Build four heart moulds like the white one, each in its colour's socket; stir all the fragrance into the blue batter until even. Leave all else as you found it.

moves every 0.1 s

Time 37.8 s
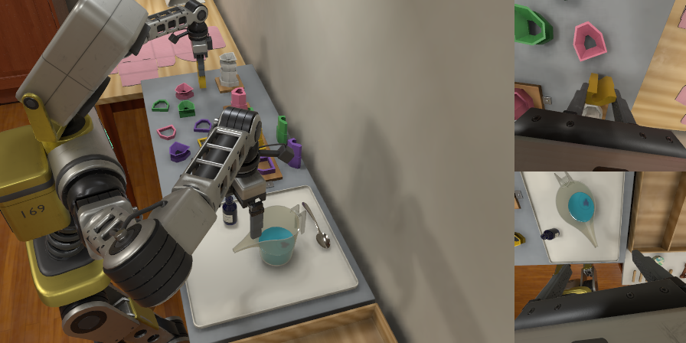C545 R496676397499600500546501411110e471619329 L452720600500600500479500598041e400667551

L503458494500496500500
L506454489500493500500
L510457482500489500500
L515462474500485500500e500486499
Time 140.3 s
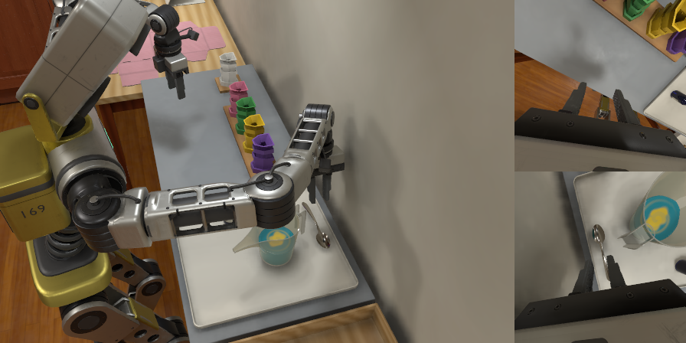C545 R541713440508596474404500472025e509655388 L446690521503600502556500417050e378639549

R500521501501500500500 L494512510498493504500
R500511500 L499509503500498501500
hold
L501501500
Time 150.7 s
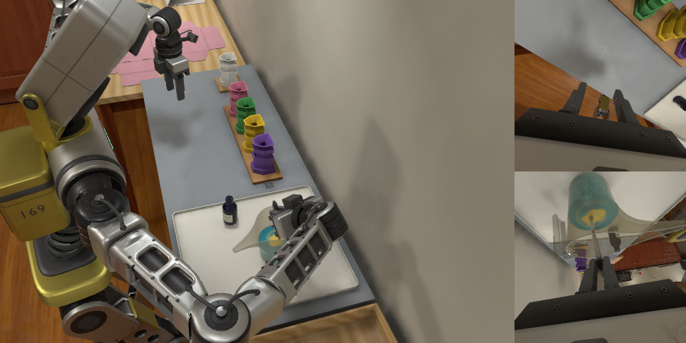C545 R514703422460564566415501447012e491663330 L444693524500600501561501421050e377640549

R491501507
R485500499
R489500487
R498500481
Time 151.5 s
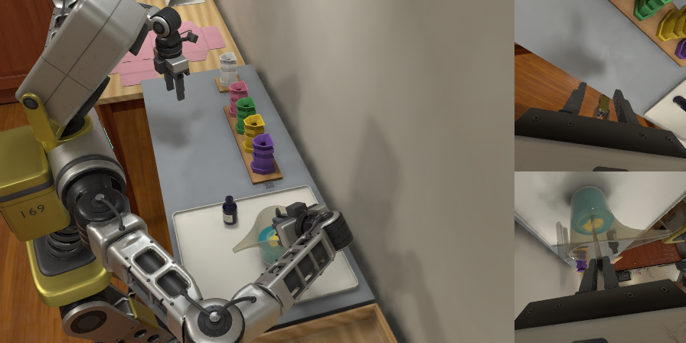C545 R517703417460564566415500447012e488663327 L444693524500600500561501421050e377640549

R511501517
R502501521
R492500518
R483500512
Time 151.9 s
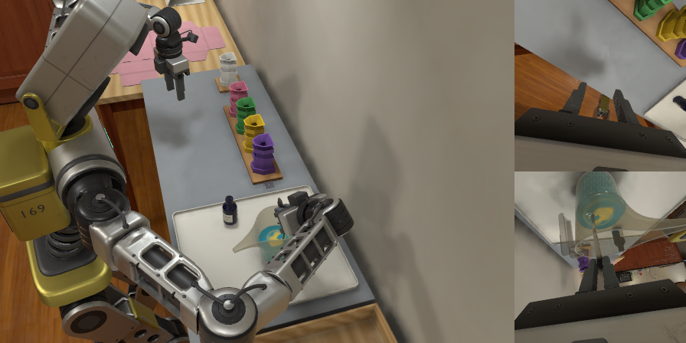C545 R516703424460564565415500447011e493663332 L444693524500600500561501421050e377640549

R480500502
R481500492
R489500483
R498500479
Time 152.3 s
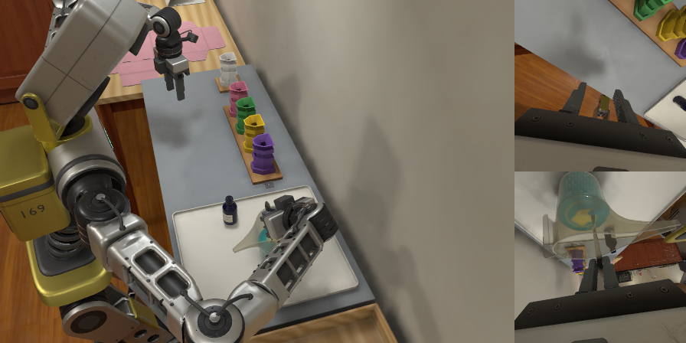C545 R510703420460564566415501448011e488663327 L444693524500600500561500421050e377640549

R509500482
R517500488
R520501498
R519502509
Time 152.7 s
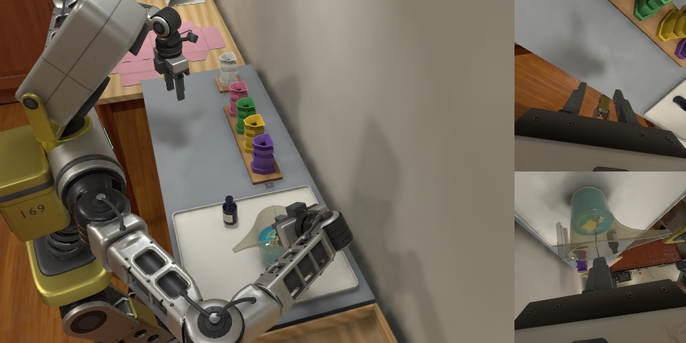C545 R517703416460564566415500448000e488663327 L444693524500600500561501421050e377640549

R511501517e515499515
R503500520e511498512
R500499513e506497506
Re501500502
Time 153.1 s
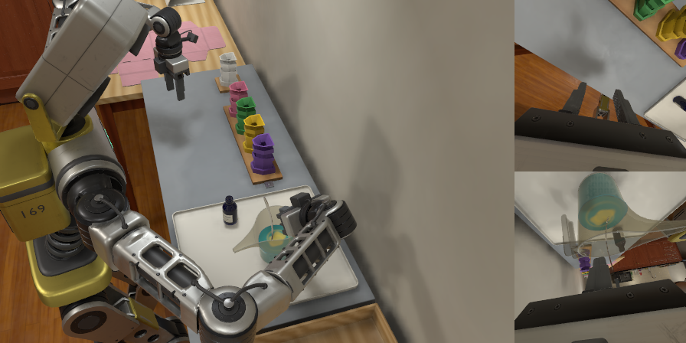C545 R518703423460564565415500447000e493663332 L444693524500600500561500421050e377640549

hold
hold
hold
hold
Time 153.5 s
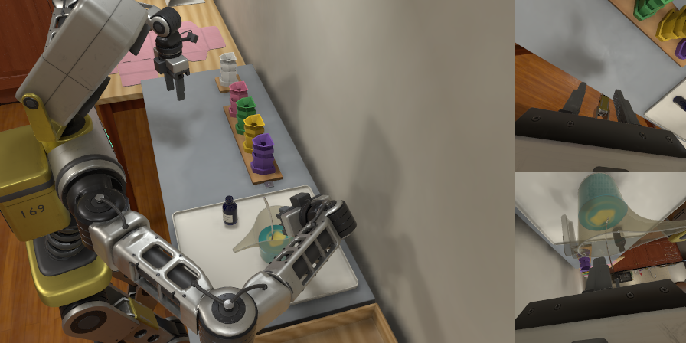C545 R518703423460564565415500448000e493663332 L444693524500600500561501421050e377640549

R495500501500498499532
R489501503500495498500
R485501507500493497500
R482502510501493497500
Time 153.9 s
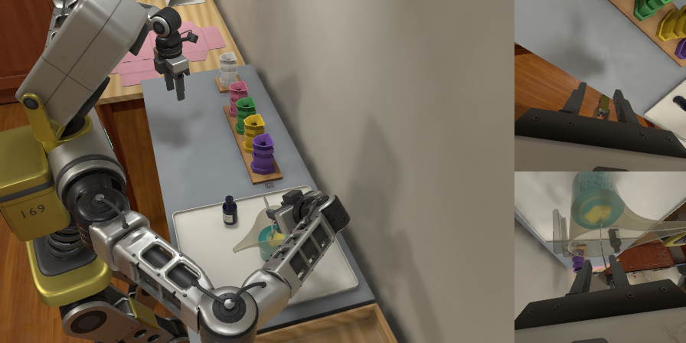C545 R513703425457566562419503441032e493663333 L444693524500600500561501421050e377640549

R485503511501495497500
R489503512
R492502511
R494502509
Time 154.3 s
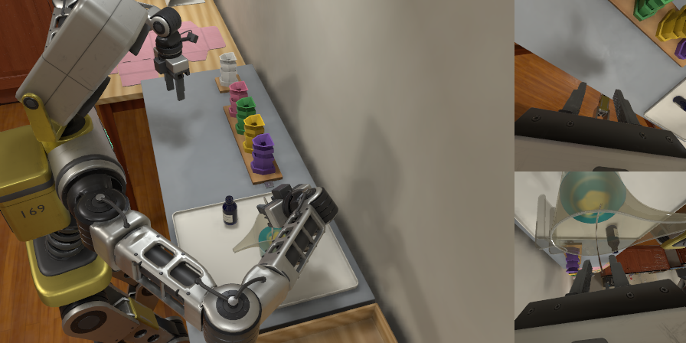C545 R509705429457566561421505439032e494663334 L444693524500600500561501421050e377640549

R496501505
hold
hold
R500500500500500500468
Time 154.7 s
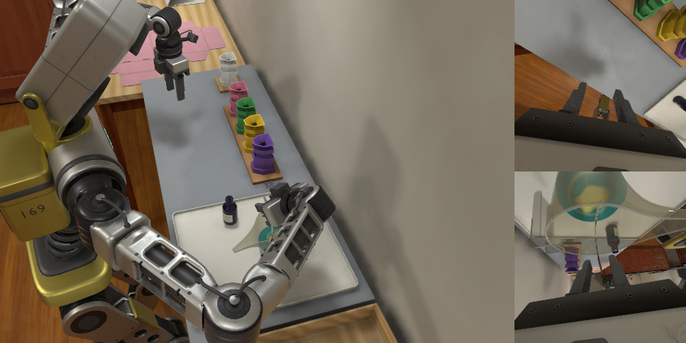C545 R508705430457566561421505439032e495664335 L444693524500600500561501421050e377640549

hold
hold
hold
R501500499
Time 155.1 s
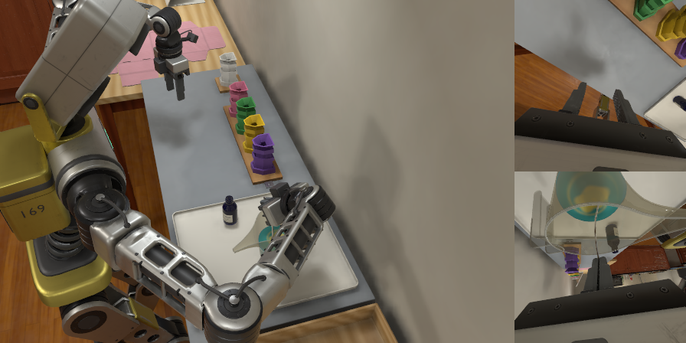C545 R508705430457566561421505439001e495664335 L444693524500600500561501421050e377640549

R503497498503500501500
R505494496507501501500
R506493495510501501500
R507492494512501502500
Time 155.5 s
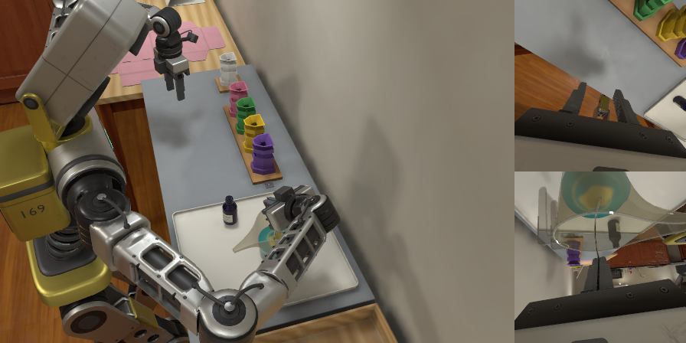C545 R510702429456558569420510440001e493664332 L444693524500600500561501421050e377640549

R508493493513501502500
R507494493513501502500
R506494494511501502500
R505495495509501502500
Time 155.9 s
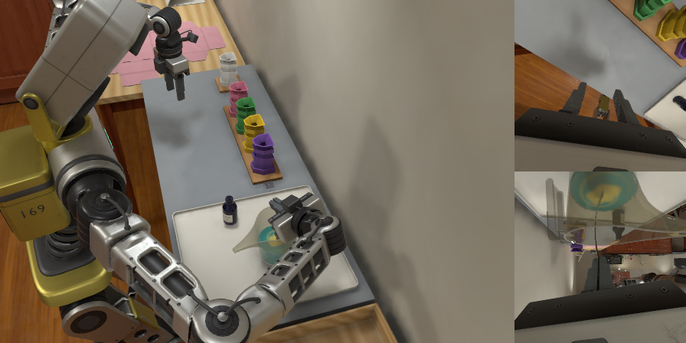C545 R513700426456544578419518444001e490666329 L444693524500600500561501421050e377640549

R503498497
hold
R500500500500500500500
hold
